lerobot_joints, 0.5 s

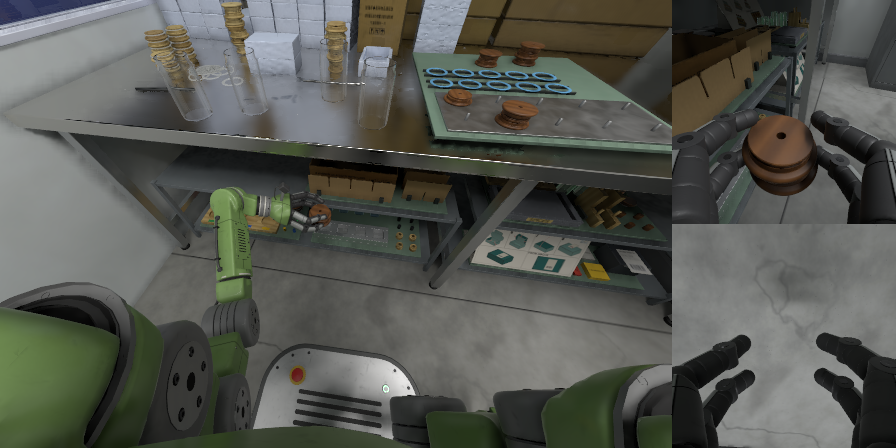R joints 84 -27 40 87 43 -124 -45, 111 -498 239, 0 0 -100, 100 8 0, 57, tips 18 -37 147, 18 37 147, -18 37 147, -18 -37 147. L joints 20 -9 59 59 115 -123 59, 547 118 509, 27 -90 -34, -96 -29 0, 46, tips 18 31 147, 18 -31 147, -18 -33 147, -18 33 147. Torso joints 194. Base. Camera 106 9 1034, 61 8 -79, 13 -99 0
{"right_j1.pos": 84.1, "right_j2.pos": -27.4, "right_j3.pos": 40.3, "right_j4.pos": 86.7, "right_j5.pos": 43.1, "right_j6.pos": -124.0, "right_j7.pos": -45.2, "right_grip.pos": 45, "right_thumb_x.pos": 18.4, "right_thumb_y.pos": -36.6, "right_thumb_z.pos": 146.7, "right_index_x.pos": 18.4, "right_index_y.pos": 36.7, "right_index_z.pos": 146.9, "right_middle_x.pos": -18.4, "right_middle_y.pos": 36.7, "right_middle_z.pos": 146.9, "right_ring_x.pos": -18.4, "right_ring_y.pos": -36.6, "right_ring_z.pos": 146.9, "left_j1.pos": 20.1, "left_j2.pos": -9.4, "left_j3.pos": 58.9, "left_j4.pos": 59.2, "left_j5.pos": 114.6, "left_j6.pos": -123.2, "left_j7.pos": 59.1, "left_grip.pos": 36, "left_thumb_x.pos": 18.4, "left_thumb_y.pos": 30.8, "left_thumb_z.pos": 146.6, "left_index_x.pos": 18.4, "left_index_y.pos": -30.9, "left_index_z.pos": 146.5, "left_middle_x.pos": -18.4, "left_middle_y.pos": -33.2, "left_middle_z.pos": 146.7, "left_ring_x.pos": -18.4, "left_ring_y.pos": 33.5, "left_ring_z.pos": 146.7, "t1.pos": 194.3, "forward.pos": 0.0, "left.pos": 0.0, "turn_left.pos": 0.0}

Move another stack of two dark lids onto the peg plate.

{"right_j1.pos": 84.1, "right_j2.pos": -27.4, "right_j3.pos": 40.3, "right_j4.pos": 86.7, "right_j5.pos": 43.1, "right_j6.pos": -124.0, "right_j7.pos": -45.2, "right_grip.pos": 46, "right_thumb_x.pos": 18.4, "right_thumb_y.pos": -35.8, "right_thumb_z.pos": 146.4, "right_index_x.pos": 18.4, "right_index_y.pos": 36.8, "right_index_z.pos": 146.9, "right_middle_x.pos": -18.4, "right_middle_y.pos": 36.8, "right_middle_z.pos": 146.9, "right_ring_x.pos": -18.4, "right_ring_y.pos": -36.8, "right_ring_z.pos": 146.9, "left_j1.pos": 10.1, "left_j2.pos": -18.7, "left_j3.pos": 69.0, "left_j4.pos": 67.1, "left_j5.pos": 118.6, "left_j6.pos": -127.2, "left_j7.pos": 70.2, "left_grip.pos": 36, "left_thumb_x.pos": 18.4, "left_thumb_y.pos": 30.9, "left_thumb_z.pos": 146.7, "left_index_x.pos": 18.4, "left_index_y.pos": -31.1, "left_index_z.pos": 146.6, "left_middle_x.pos": -18.4, "left_middle_y.pos": 2.8, "left_middle_z.pos": 134.7, "left_ring_x.pos": -18.4, "left_ring_y.pos": -2.0, "left_ring_z.pos": 134.7, "t1.pos": 194.3, "forward.pos": 0.0, "left.pos": 0.0, "turn_left.pos": 0.0}
